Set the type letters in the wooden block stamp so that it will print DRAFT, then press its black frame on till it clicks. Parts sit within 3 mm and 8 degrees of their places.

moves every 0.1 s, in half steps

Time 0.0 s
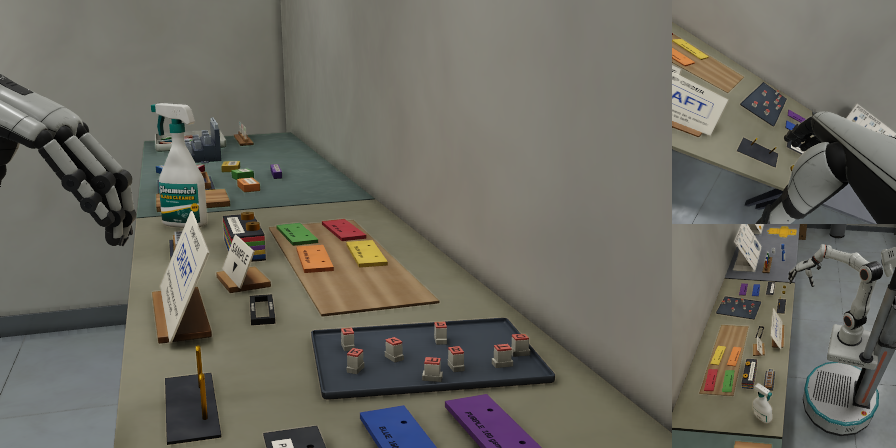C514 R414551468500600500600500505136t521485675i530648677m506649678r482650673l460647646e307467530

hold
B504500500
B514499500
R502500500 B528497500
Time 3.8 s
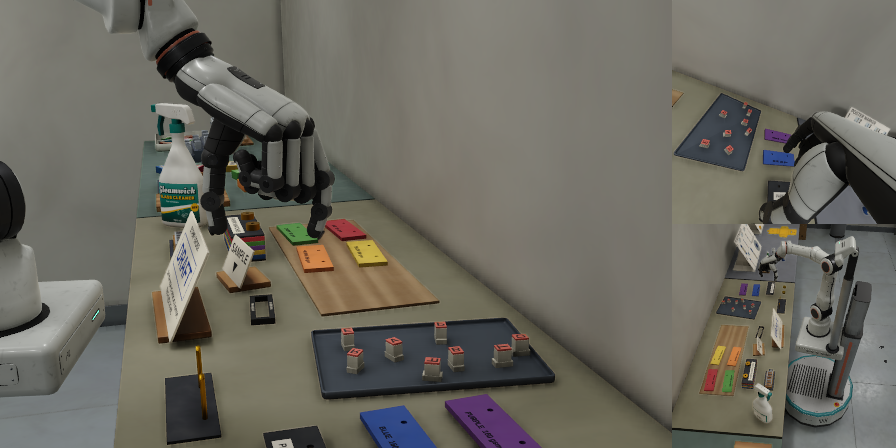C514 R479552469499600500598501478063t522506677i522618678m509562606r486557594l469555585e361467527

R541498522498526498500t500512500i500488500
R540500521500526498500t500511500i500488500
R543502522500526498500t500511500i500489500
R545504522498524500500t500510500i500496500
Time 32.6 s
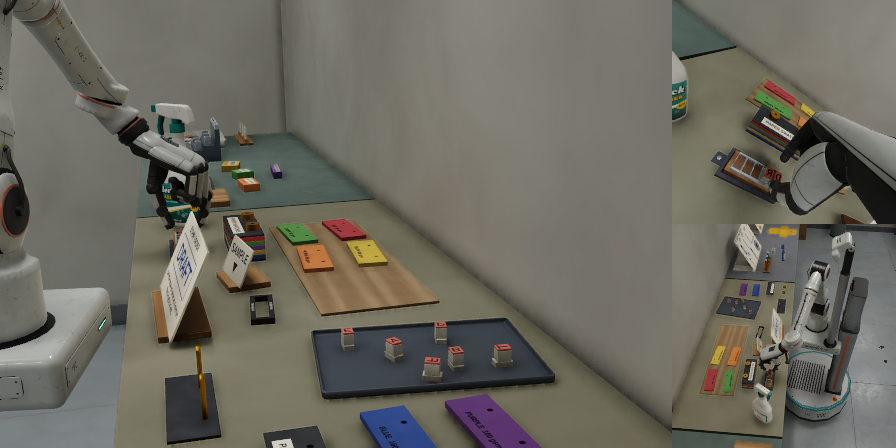C514 R418591637500600501599500513022t521537676i521597678m509563596r486558586l469557578e375471540

R550458424506522499500r501498505l501499506
R558460415506526499500m500500507
R558462415506526499500r500499504
R558462415506526499500r499500503l501500501
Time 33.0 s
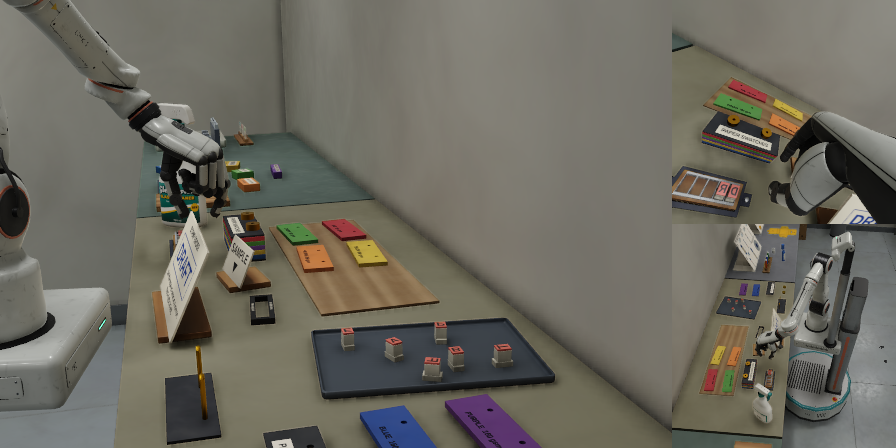C514 R430582621501600507600500496022t521536676i522597678m509562605r486556591l470556584e374468524

R557462417506524499500r499501502
R558464415506524499500r500501502
R558468413504524499500
R560474411502524498500
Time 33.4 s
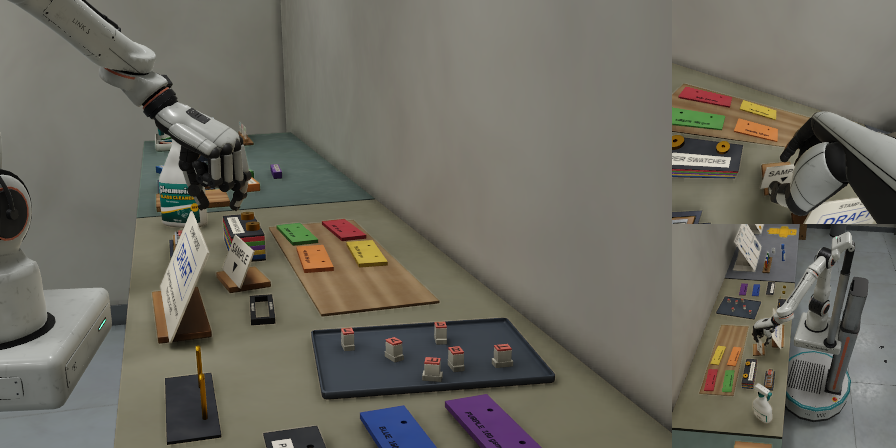C514 R441575605502599513598501480022t521536676i522597678m509562605r486557594l470555584e370467511

R560482411500522498500
R562490411500518498500
R562496411498516498500
R562498411498518498500
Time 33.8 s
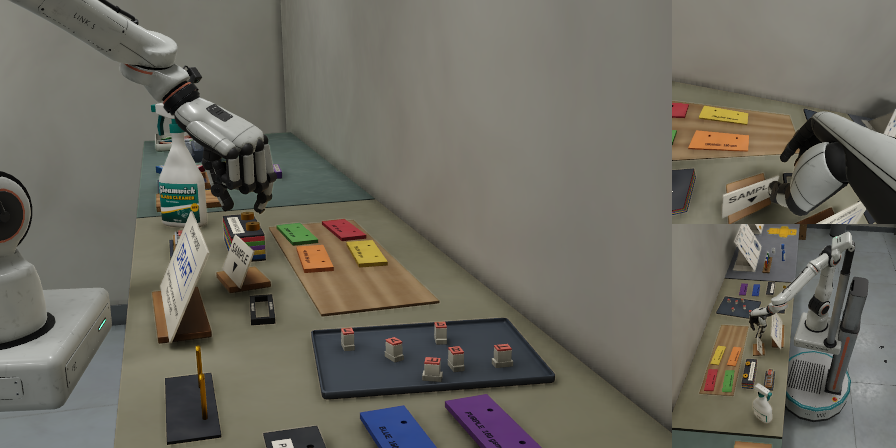C514 R457572584504599514594501465022t521536676i522597678m509562605r486557594l470555584e365468505

R562498411498518498500
R563498409496516497500
R562500411496516497500
R562500411498516498500
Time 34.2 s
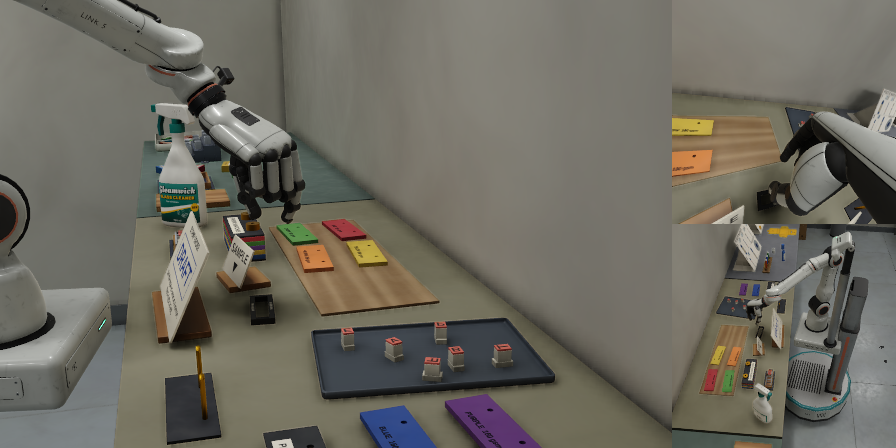C514 R470572565505599513589501454022t521536676i522597678m509562605r486557594l470555584e363468506

R562502411498518498500
R560506413496518497500
R560512413496520497500
R560520413498522498500
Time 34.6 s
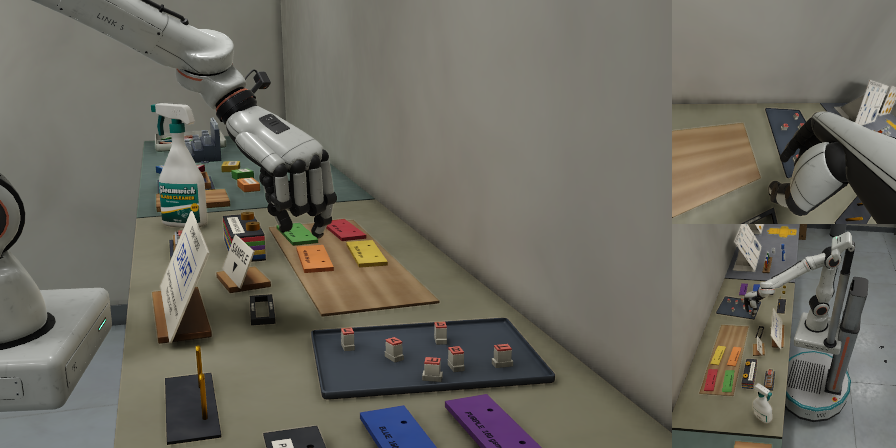C514 R484573546507599512582502442022t521536676i522597678m509562605r486557594l470555584e365467510

R562528413498522498500
R560536415496524497500
R557540419496526497500
R557544419496526497500
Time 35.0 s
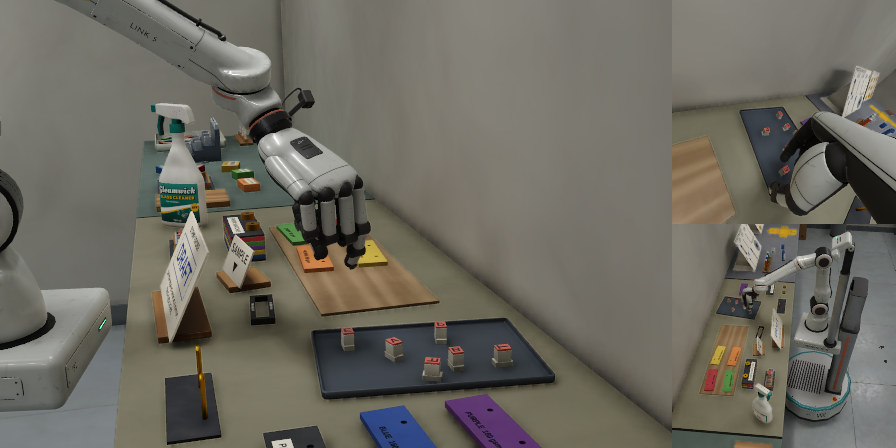C514 R495579530508599511572502431022t521536676i522597678m509562605r486557594l470555584e378467515

R557542421499524496500
R557544419499524496500
R555544421496524497500
R547538432496522497500
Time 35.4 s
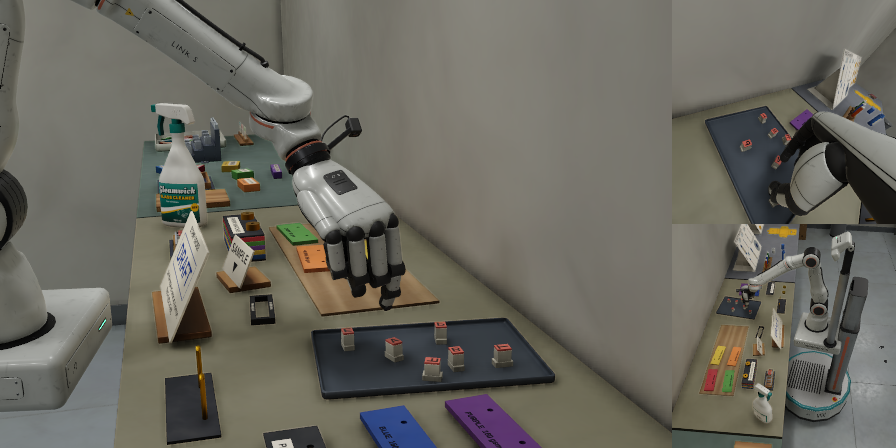C514 R510590510511599509557502418022t521536676i522597678m509562605r486557594l470555584e394470516

R538532444498518498500
R523528465498512498500
R510524485
R503512496
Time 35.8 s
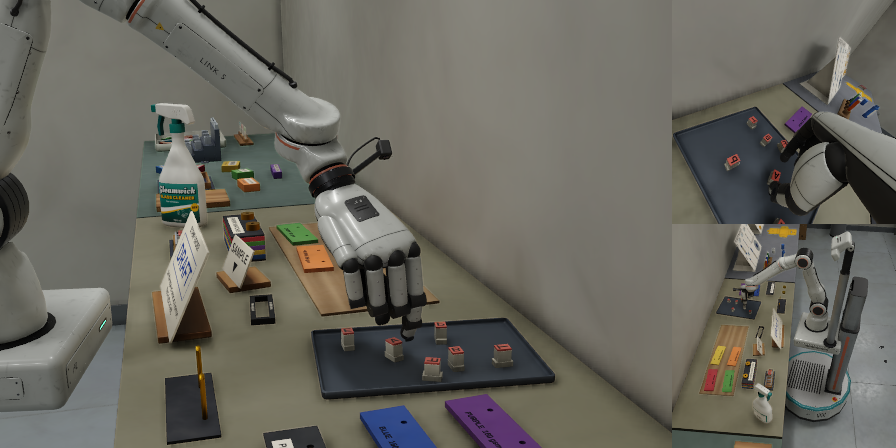C514 R515597502512599508549501413022t521536676i522597678m509562605r486557594l470555584e403473516

hold
hold
R498500500
hold
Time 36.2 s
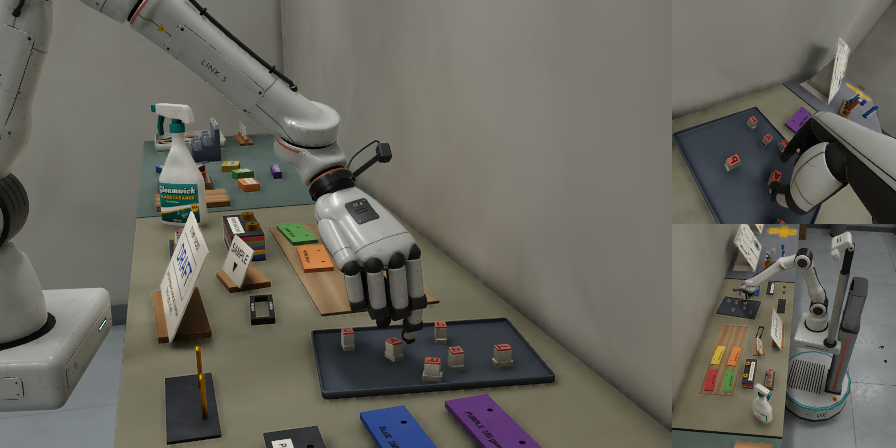C514 R516597502512599507549500413022t521536676i522597678m509562605r486557594l470555584e404473516

R498502500t501503500i500496500
R496508499
R494516499500502500500i499496500
R496522499t500499501i500501500
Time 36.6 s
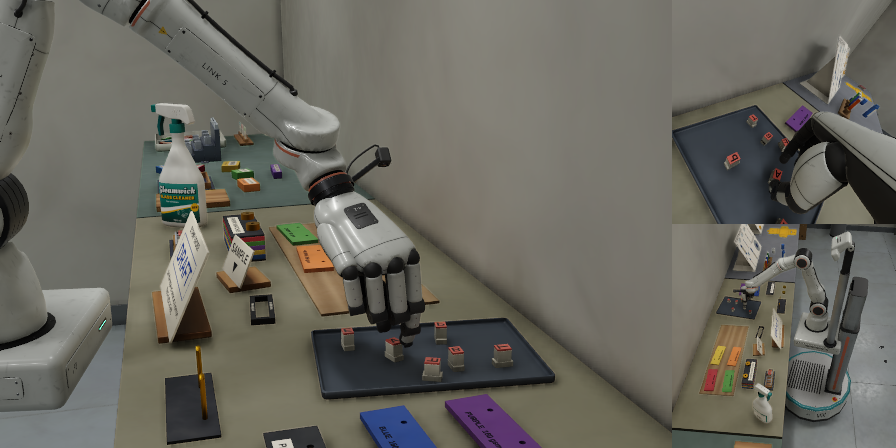C514 R515599502512599507549500413018t522539676i522594678m509562605r486557594l470555584e405474516

R496522501t500502500i500497499m499500499r500500499
R498518500t500500501i500498500m499500500r499500500
R498510500t500502500i500499500r499500500
R498504500t500507499i500495499m500500498r500501498l500500498
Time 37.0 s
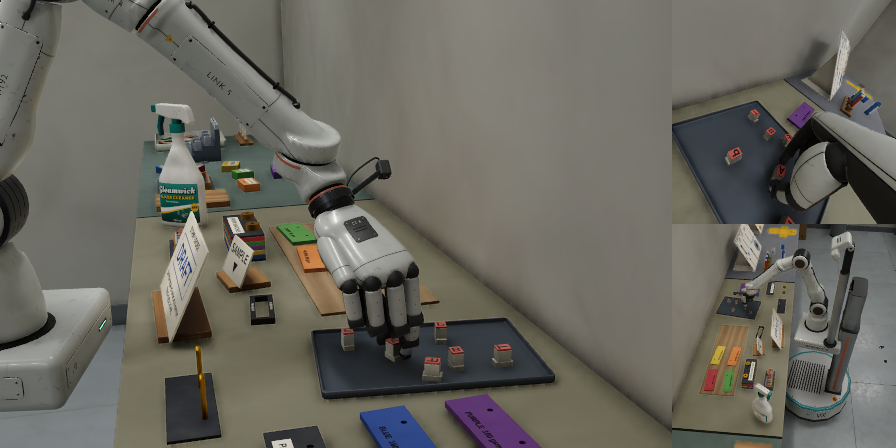C514 R515604502512599507549500413017t522539677i522592678m509562605r485557594l470555584e407475516

Rt500503500i500499500m500500501r501500500l500500501
Rt500506499i500495499m500500499r500500499l500500499
Rt499497501i499502501m500500502r500500501l500500501
hold
Ri500503501
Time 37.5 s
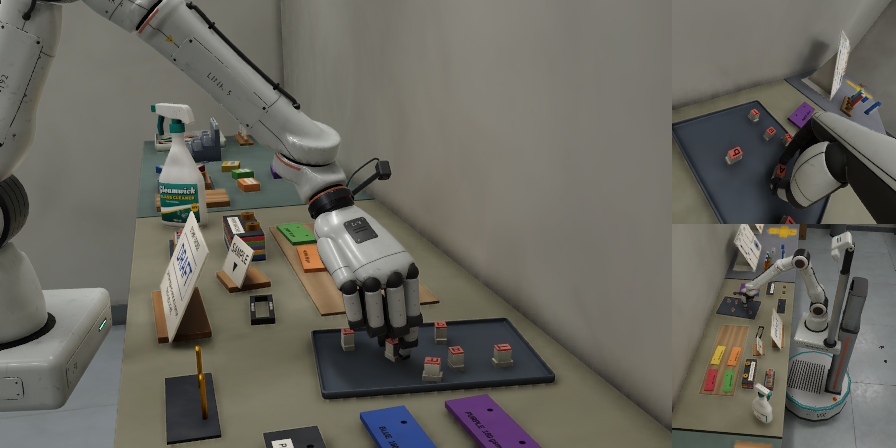C514 R515604502512599507549500413012t521543677i522591678m509562605r486557593l469555584e407475516

R496498499t500499500m499500500
Rm499500500
R496498499
hold
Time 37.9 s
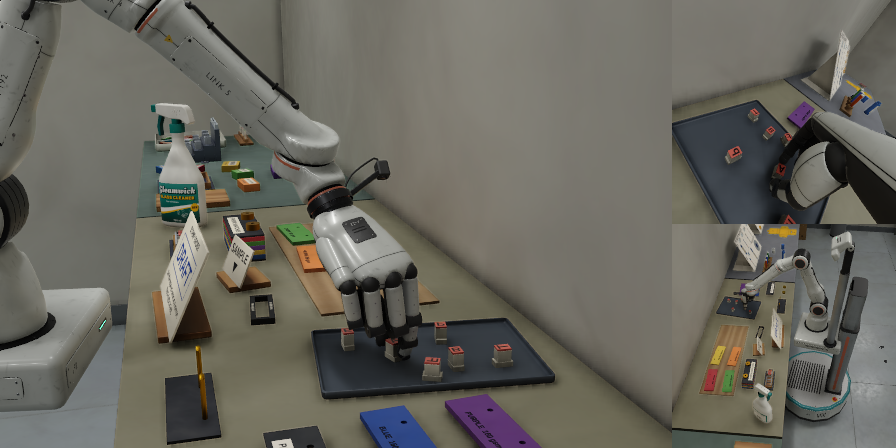C514 R515604502512599507549500413014t521541677i522592678m508562605r486557593l469555585e407475516

hold
R500498498t500504500i500496500
R501498496t500506500i501494500
Rt500506500i501494500m499500500
Rt500502500
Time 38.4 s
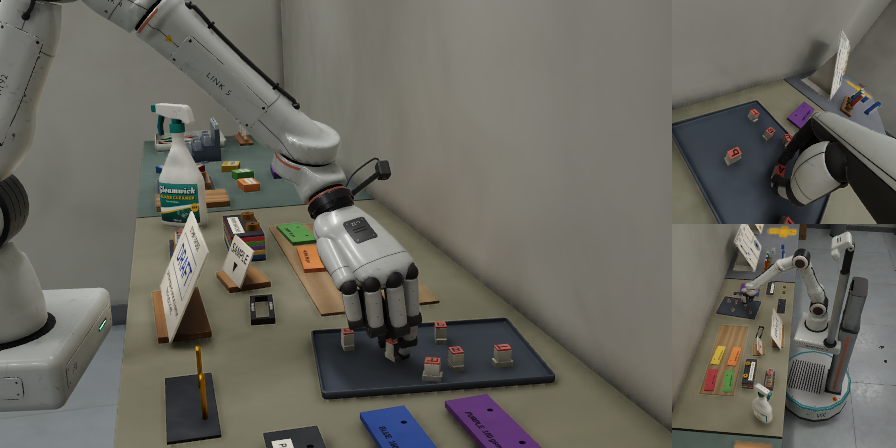C514 R515604502512599507549500413006t521546677i523587679m508562605r486557593l469555585e407475516

Rt501504499i501495499m499500499r500500499l501500499
Rt501510497i501490497m500500496r500500496l501501497
Rt501514495i501486495m501500495l501501496
R498496500t501513496m501500495r500500496l501501496
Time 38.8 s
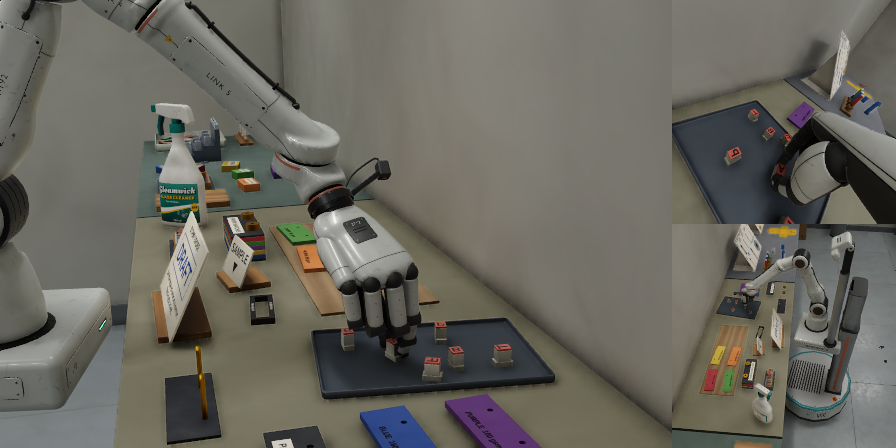C514 R515604502512599507549500413003t521549676i524584678m508562602r486557590l470556582e407475516

R498488500m501500496r500500496l501501497
R498474500500498500500m500500496r500500496l501501497
R496454501500494500500m501500496r500501496l500501497
R491438507500488500500m501500496r500501496l500500497
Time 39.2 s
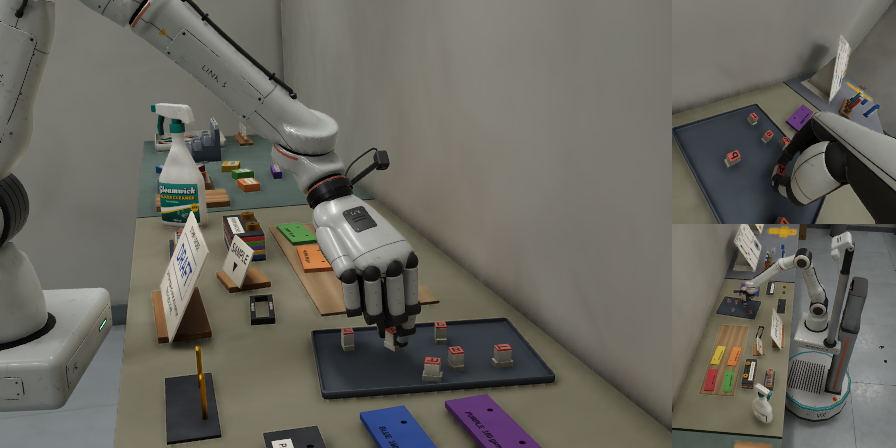C514 R515598502512599507550500414003t521548676i523584678m509562597r486557585l470558577e403473516

R483434520500472500500m500500496r499501496l500501497
R475434533500454500500m500500496r499501496l500501497
R471436538500446500500m500500496l500501497
R471440538502444500500m500501497r500502498l500501498
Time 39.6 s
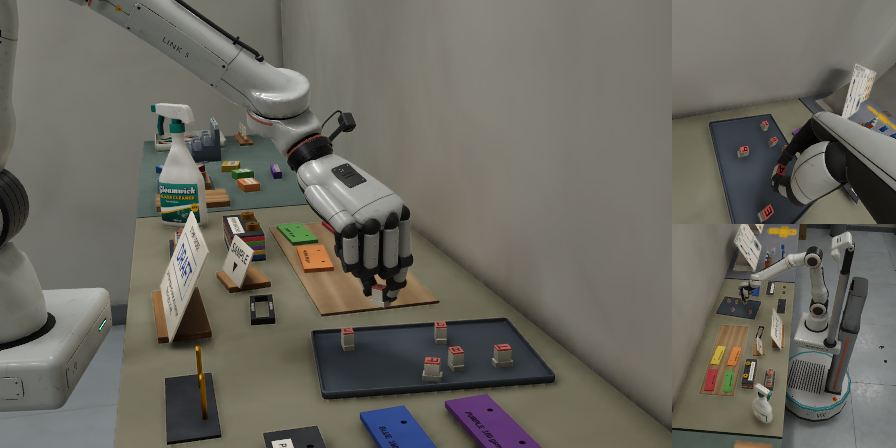C514 R510584509510599510573499432003t521548676i523584678m509562591r486558581l469559573e387469514

R473450539502448500500
R475458537502454500500
R475468537502458500500m500501499r499502499
R475478535502464500500
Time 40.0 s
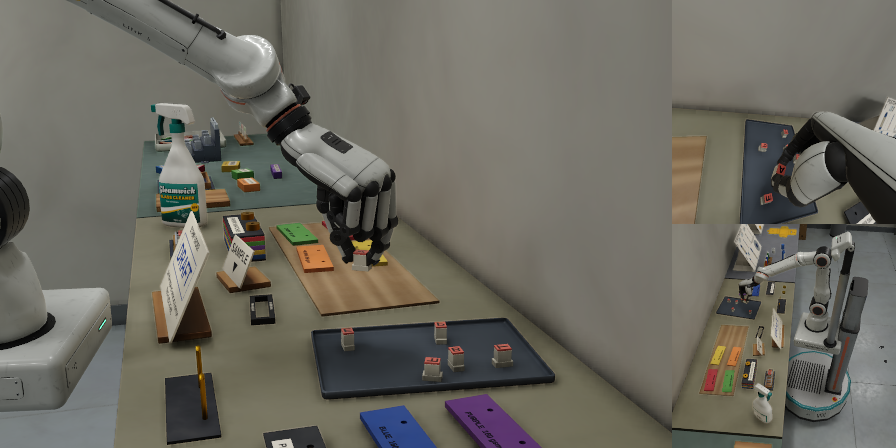C514 R505575516506599512591499459004t521548676i523584678m509563590r486560580l469560572e375467513

R477484533502470500500
R477488533504472501500
R475490537504470501500
R468494546502462502500
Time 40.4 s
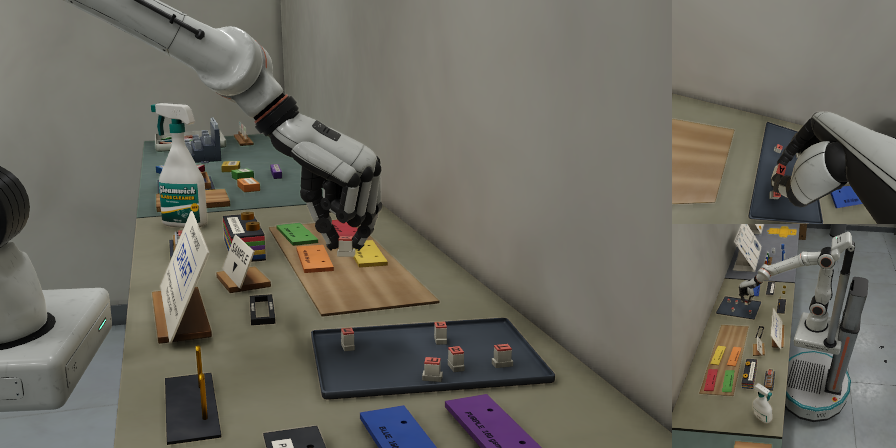C514 R499572525503599513599499484004t521548676i523584678m509564589r485561579l469560572e369467513

R462496557502456502500
R457498565502452500500
R452498570504448501500
R448500576504446503500
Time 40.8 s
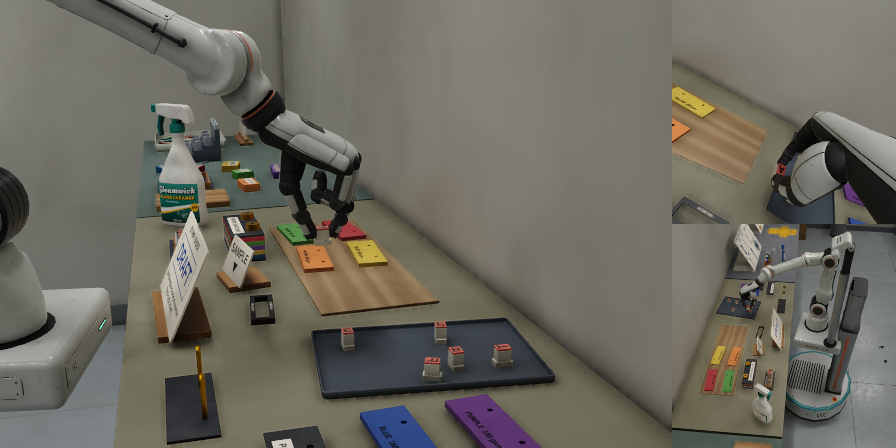C514 R491572536499599512599500514004t521548676i523584678m509564589r485561579l469560572e365467513

R447500580504442503500
R447500580504442503500
R447500580504442503500
R447500580504442503500
